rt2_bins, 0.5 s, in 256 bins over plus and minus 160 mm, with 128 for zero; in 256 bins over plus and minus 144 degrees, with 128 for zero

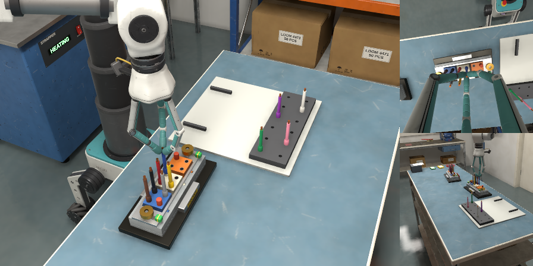R 477 -421 139, 0 0 -100, 60 80 0, 1, tips 0 -5 199, 6 4 199, -7 4 199. Base. Camera 868 -935 754, -37 64 -67, 89 46 -5

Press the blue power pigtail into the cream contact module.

0 128 128 122 128 128 128 255 128 128 128 128 128 128 128 128 128 128 128 128
